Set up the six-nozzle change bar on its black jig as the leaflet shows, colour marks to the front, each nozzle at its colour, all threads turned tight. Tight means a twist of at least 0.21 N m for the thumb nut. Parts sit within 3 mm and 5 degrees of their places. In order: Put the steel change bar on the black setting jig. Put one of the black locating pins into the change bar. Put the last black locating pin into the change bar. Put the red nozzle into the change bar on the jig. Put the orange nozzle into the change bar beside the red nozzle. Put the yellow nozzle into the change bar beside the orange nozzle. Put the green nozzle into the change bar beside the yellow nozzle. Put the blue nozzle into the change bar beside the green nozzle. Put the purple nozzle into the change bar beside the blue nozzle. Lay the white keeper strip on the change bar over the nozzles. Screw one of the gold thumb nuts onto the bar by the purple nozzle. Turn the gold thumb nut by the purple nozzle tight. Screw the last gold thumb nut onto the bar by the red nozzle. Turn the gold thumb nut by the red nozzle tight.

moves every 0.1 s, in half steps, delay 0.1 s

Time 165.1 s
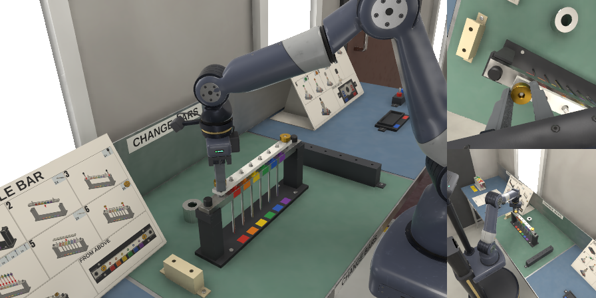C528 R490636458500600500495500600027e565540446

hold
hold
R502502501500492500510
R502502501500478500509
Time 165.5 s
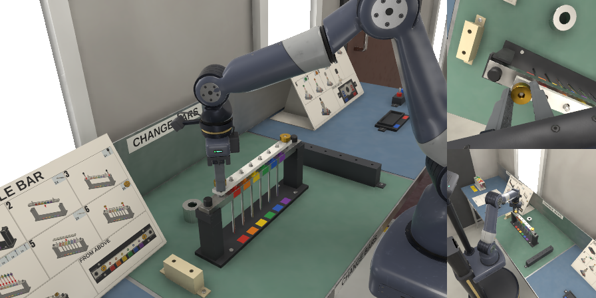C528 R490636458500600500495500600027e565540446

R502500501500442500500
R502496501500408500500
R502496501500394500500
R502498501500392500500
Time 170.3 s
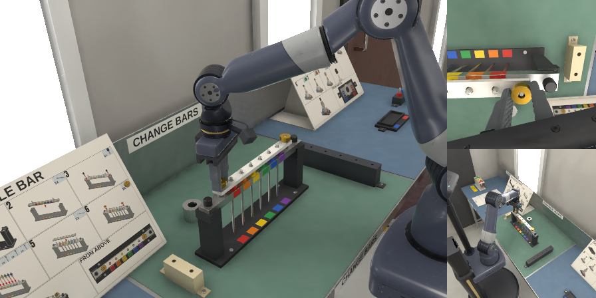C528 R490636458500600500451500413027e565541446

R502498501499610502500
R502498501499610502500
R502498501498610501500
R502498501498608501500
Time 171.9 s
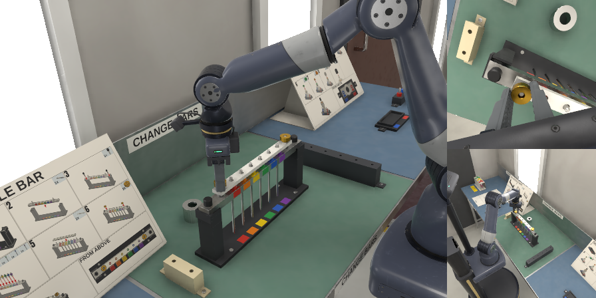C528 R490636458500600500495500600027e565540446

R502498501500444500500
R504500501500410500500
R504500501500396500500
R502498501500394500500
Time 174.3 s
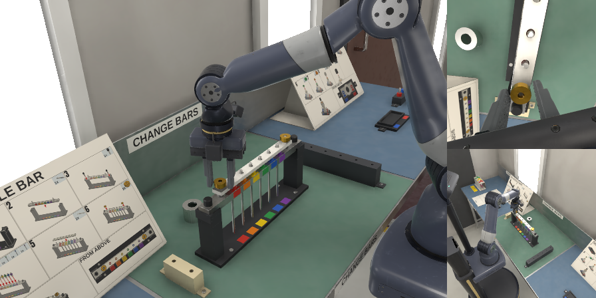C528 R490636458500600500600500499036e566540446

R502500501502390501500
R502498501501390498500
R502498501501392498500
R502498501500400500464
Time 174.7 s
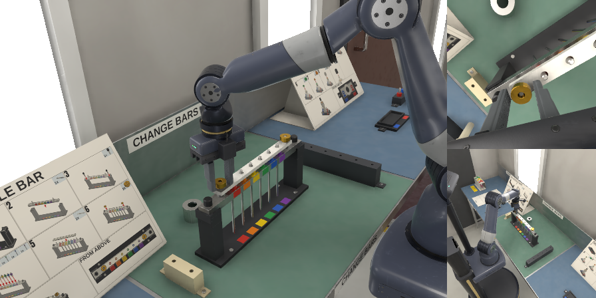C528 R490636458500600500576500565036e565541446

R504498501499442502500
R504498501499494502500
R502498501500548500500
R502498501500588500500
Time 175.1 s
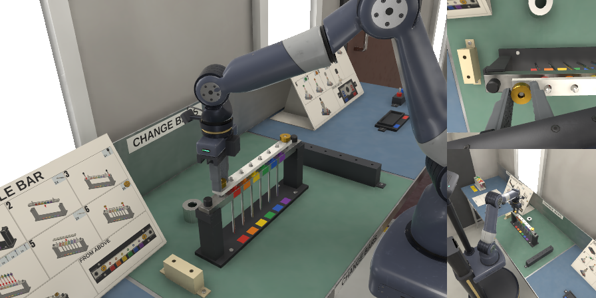C528 R490636458500600500546500589027e565540446

R502498501500606500500
R502498501500610500500
R502498501499610502500
R502498501499608502500
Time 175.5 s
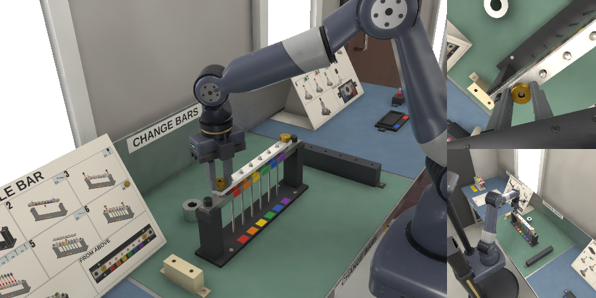C528 R490636458500600500592500539027e565540446

R502498501498610501500
R502498501498612501500
R502498501500610500500
R502498501500610500500
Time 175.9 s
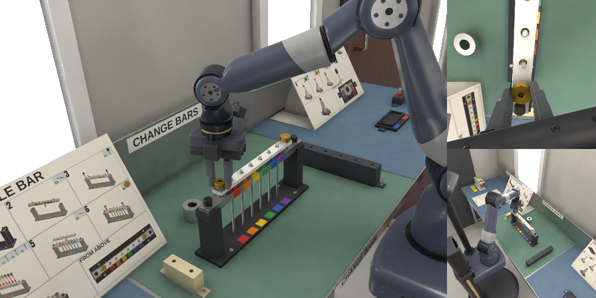C528 R490636458500600500591500459027e565540446

R502498501499610502500
R502498501499608502500
R504498501498608499500
R504498501498610499500
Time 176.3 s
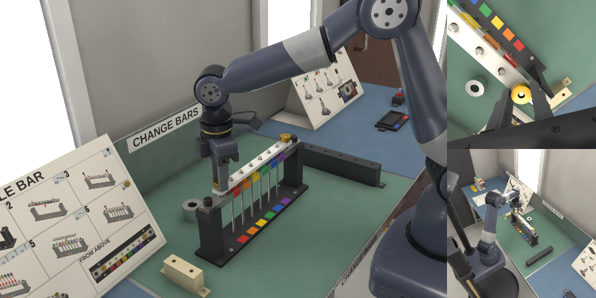C528 R490636458500600500531500405027e565540446

R502498501499610502500
R502498501499612502500
R502498501498612501500
R502500501498608501500
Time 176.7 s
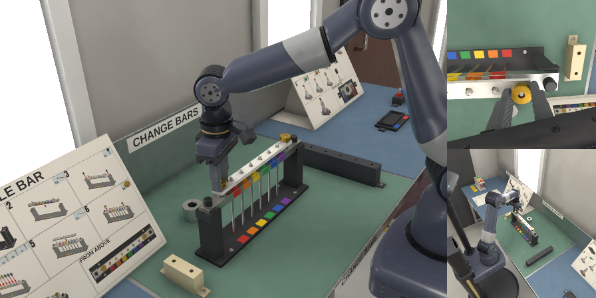C528 R490636458500600500450500414027e565540446

R502500501499608502500
R502500501500610500500
R502498501498608501500
R502498501498608501500
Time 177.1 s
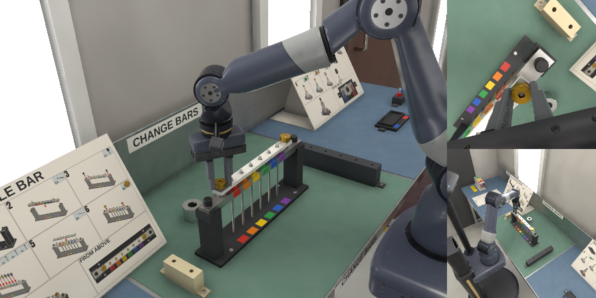C528 R490636458500600500401500489026e565541446

R502498501500608500500
R502498501500608500500
R502498501499608502500
R502498501499610502500
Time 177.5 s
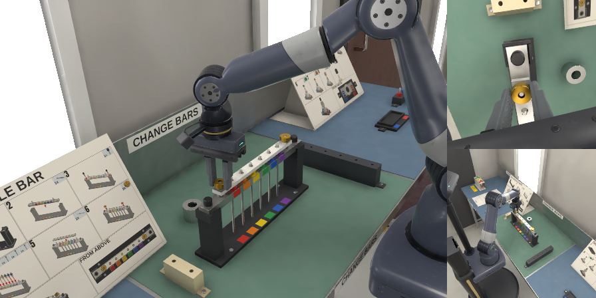C528 R490636458500600500424500565026e565541446

R502498501499612502500
R502498501500602500500
R502498501500562500500
hold
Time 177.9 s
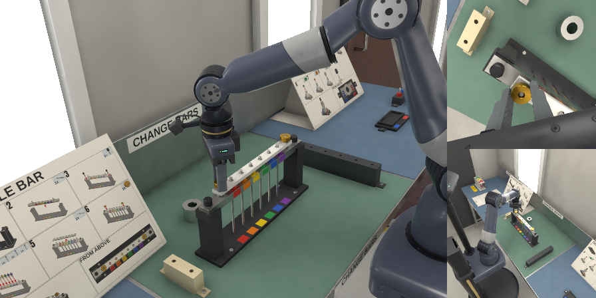C528 R490636458500600500491500600026e565541446

R502498501499504502500
hold
hold
R502498501500492500510
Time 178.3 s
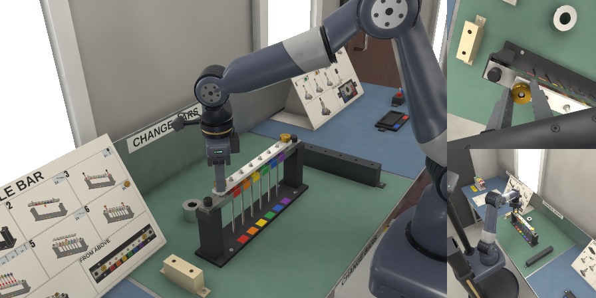C528 R490636458500600500495500600026e565540446

R502498501500478500500
R502498501500444500500
R502500501500410500500
R504500501500394500500
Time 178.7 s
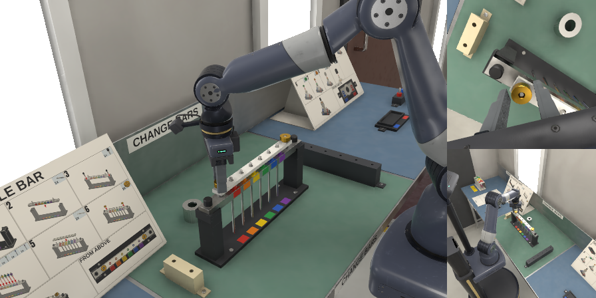C528 R490636458500600500474500597036e565540446

R504498501500392500500
R502498501500392500500
R502498501502392501500
R502500501502392501500
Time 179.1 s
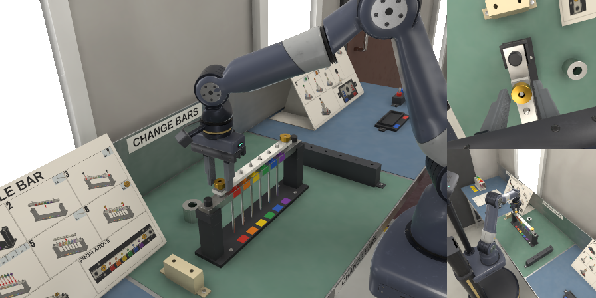C528 R490636458500600500412500547036e565540446

R502498501500390500500
R502498501501392498500
R502498501502390499500
R502500501500392500500
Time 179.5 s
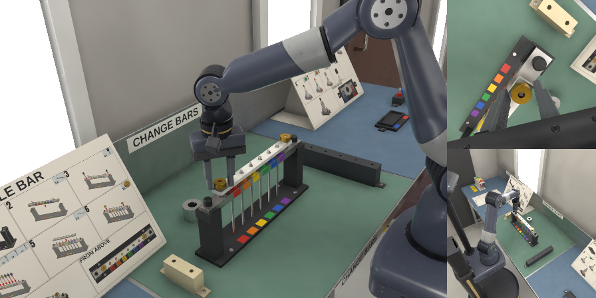C528 R490636458500600500409500458036e565541446

R504500501500390500500
R504498501500392500500
R502498499500392500500
R502498501502392501500
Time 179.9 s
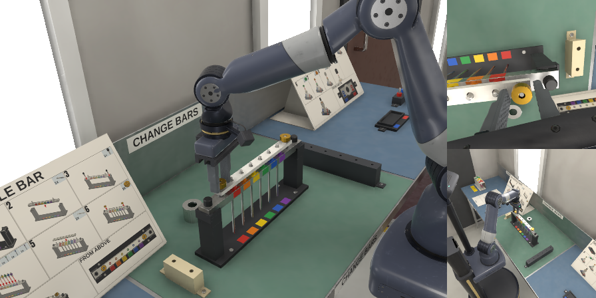C528 R490636458500600500461500408036e565540446

R502498501502392501500
R502498501500392500500
R502498501500392500500
R502500501502392501500
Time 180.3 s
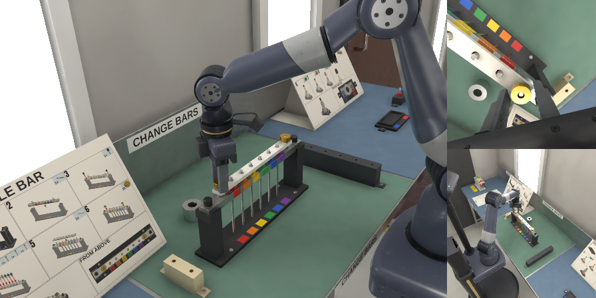C528 R490636458500600500541500409036e565540446

R504498501502392501500
R504498501501390498500
R502498501501392498500
R502500501502390501500
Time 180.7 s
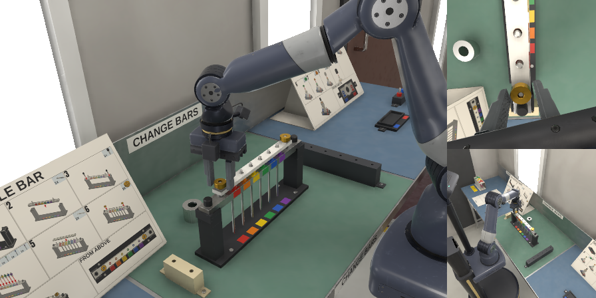C528 R490636458500600500598500478036e565541446

R502500501502392501500
R502498501500390500500
R502498501500392500500
R504498501500392500500
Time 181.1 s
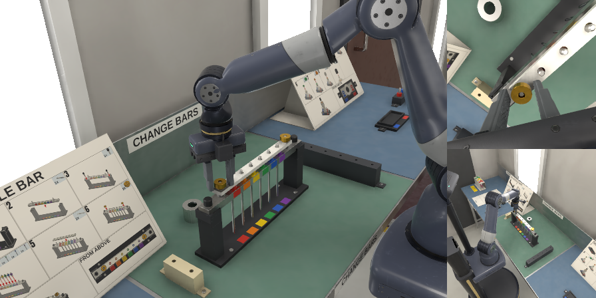C528 R490636458500600500588500548036e565541446

R502498501500400500463
R502498501500440500500
R502500501500492500500
R502500501500548500500
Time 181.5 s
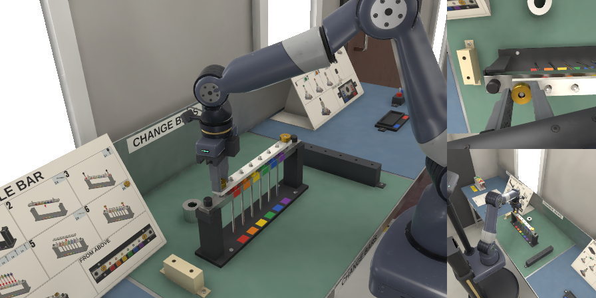C528 R490636458500600500539500592027e565541446

R502500501499590502500
R502500501499608502500
R502500501500608500500
R502500501498608499500
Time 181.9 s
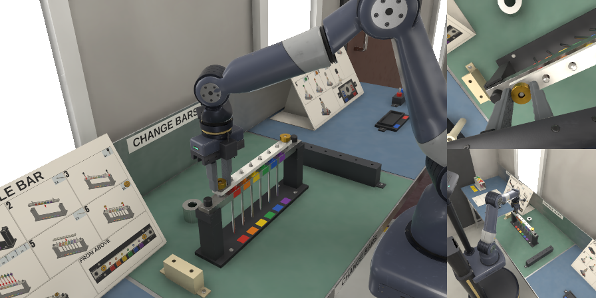C528 R490636458500600500587500549026e565541446

R502500501498610501500
R502500501499610502500
R502500501499608502500
R502500501499610502500
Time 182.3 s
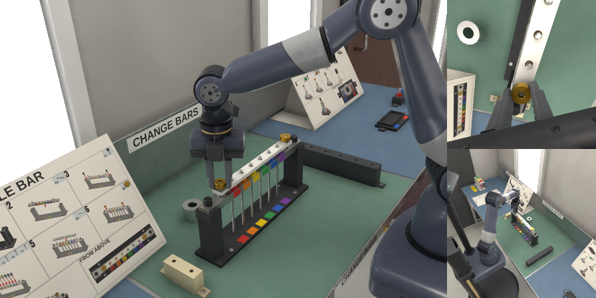C528 R490636458500600500598500479026e565541446

R502500501499612502500
R502500501499608502500
R502500501499608502500
R502500501498608501500
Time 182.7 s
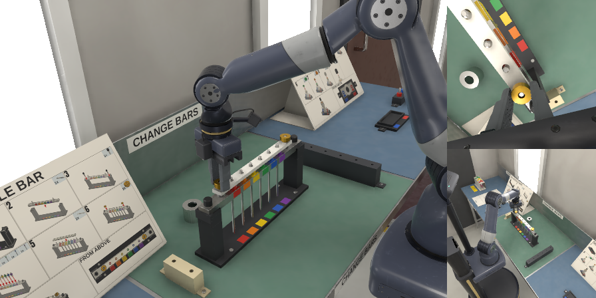C528 R490636458500600500549500413026e565541446

R502500501498608501500
R502500501499610502500
R502500501498608499500
R502500501498610501500
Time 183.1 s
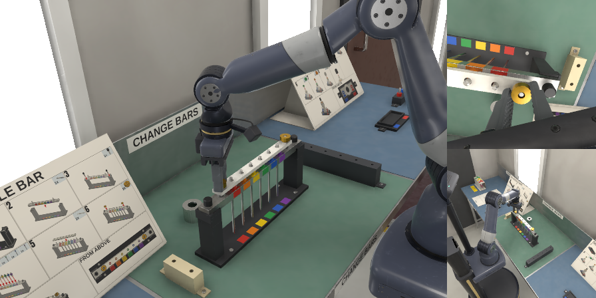C528 R490636458500600500460500408026e565541446

R502500501499612502500
R502500501499610502500
R502500501498610501500
R502498501498608501500
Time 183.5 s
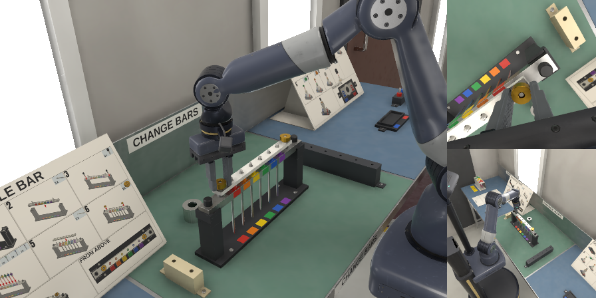C528 R490636458500600500405500469026e565541446

R502498501499608502500
R502498501499608502500
R502498501499610502500
R502498501499610502500
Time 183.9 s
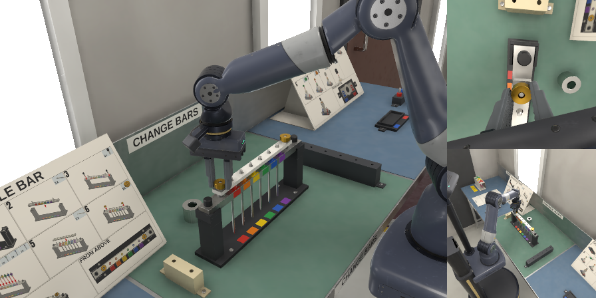C528 R490637458500600500408500540026e565541446

R502498501499612502500
R502498501499608502500
R502498501499602502500
R502498501499564502500
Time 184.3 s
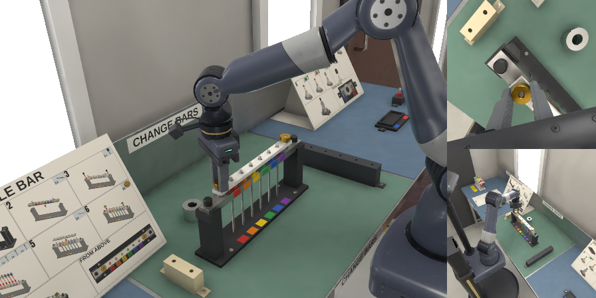C528 R490637458500600500467500594026e565541446

R502498501500522500500
hold
hold
R502498501500492500510
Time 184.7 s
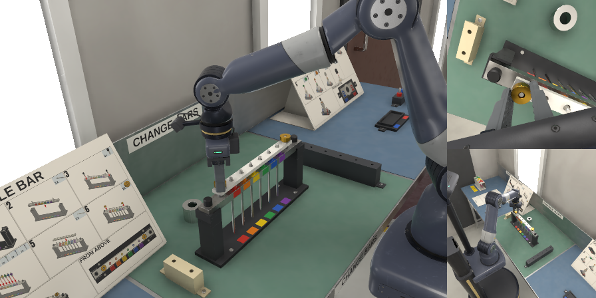C528 R490637458500600500495500600026e565541446

R502498501500478500500
R502498501500446500500
R504500501500414500500
R504500501500400500500
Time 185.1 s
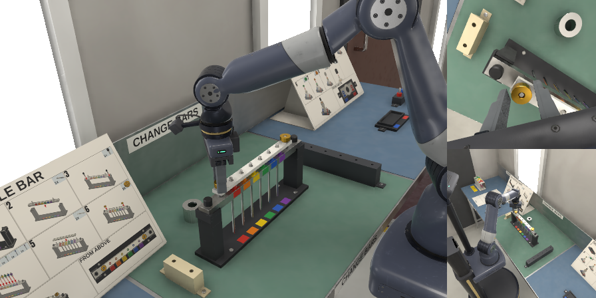C528 R490636458500600500475500597036e565541446

R502498501500396500500
R502498501500398500500
R502500501502398501500
R502500501502398501500
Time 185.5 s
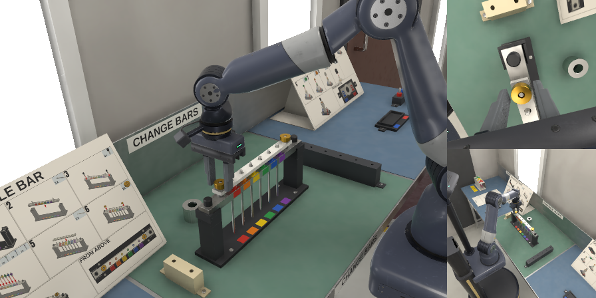C528 R490637458500600500410500543036e565541446

R502498501500398500500
R504498501500396500500
R504498501500398500500
R502498501500398500500
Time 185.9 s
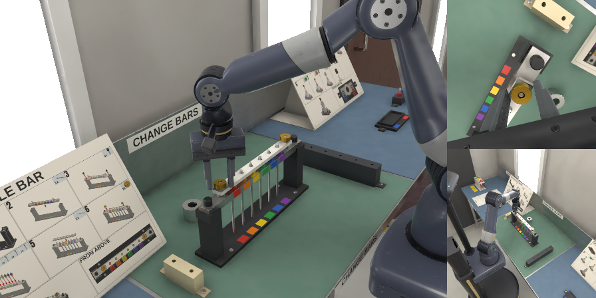C528 R490637458500600500403500476036e565540446

R502498501502396501500
R502498501502396501500
R502498501501398498500
R502500501501398498500
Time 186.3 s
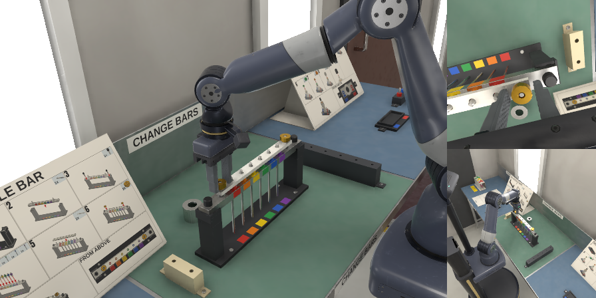C528 R490636458499600500449500414036e565540446

R502500501500396500500
R504498501500398500500
R504498501502398501500
R502498501502398501500
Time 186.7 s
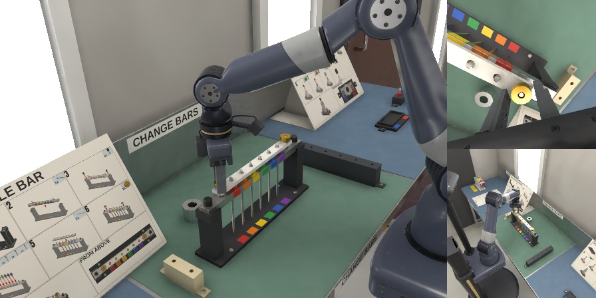C528 R490637458500600500524500403036e565541446

R502498501500398500500
R502498501500396500500
R502500501500406500463
R502500501500442500500
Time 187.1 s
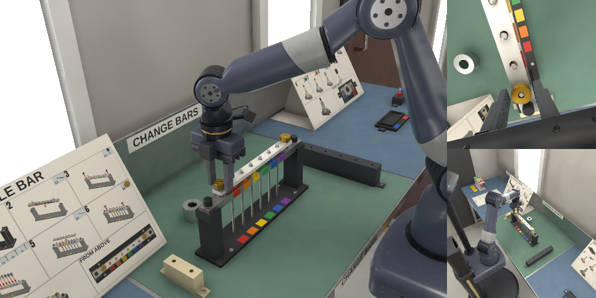C528 R490636458500600500590500456036e565541446

R502498501500494500500
R502498501500548500500
R502498501500588500500
R502498501500604500500
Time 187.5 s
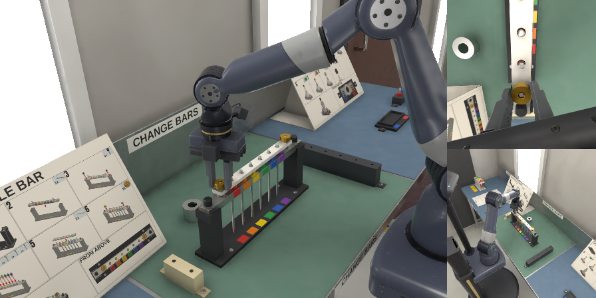C528 R490637458500600500585500447027e565541446

R502498501499604502500
R502498501499606502500
R502498501500606500500
R504498501500608500500
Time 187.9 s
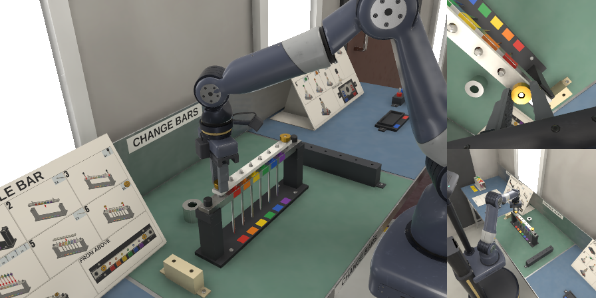C528 R490637458500600500522500402027e565541446

R502498501499608502500
R502498501499608502500
R502498501498606501500
R502498501498590501500
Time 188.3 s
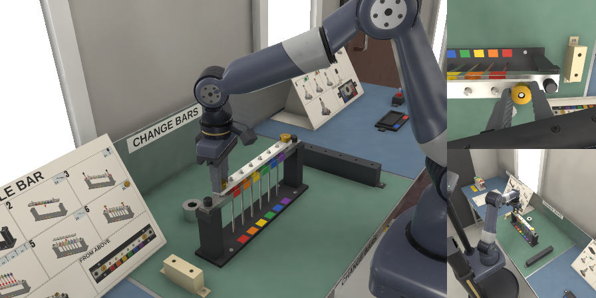C528 R490637458500600500444500417027e565541446

R502498501498572499500
R502498499500558500500
R502498499499548502500
R502498499499546502500
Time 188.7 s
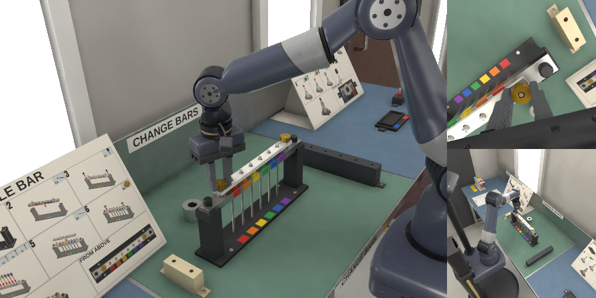C528 R490637458500600500410500457027e565541446

R502498501500542500500
R502498501500496500500
hold
hold
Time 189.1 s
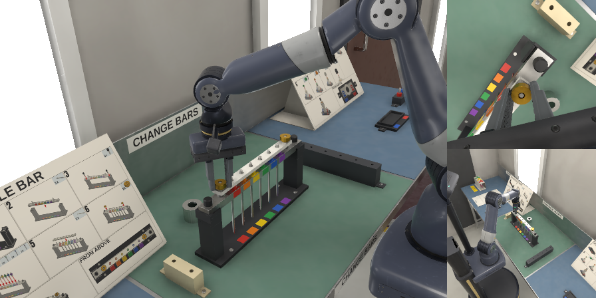C528 R490637458500600500405500470027e565541446

hold
hold
R502498501500504500500
R502498501500510500500
R502498501499514502500
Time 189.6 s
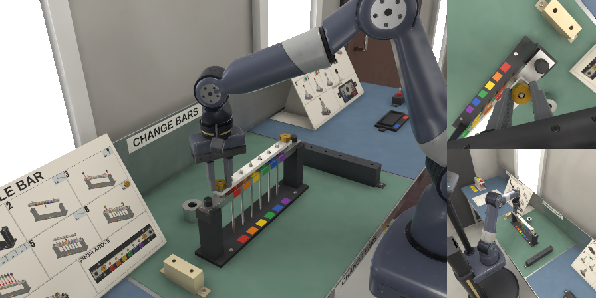C528 R490637458500600500405500468026e565541446

R502498501499516502500
hold
hold
R502498501500502500513
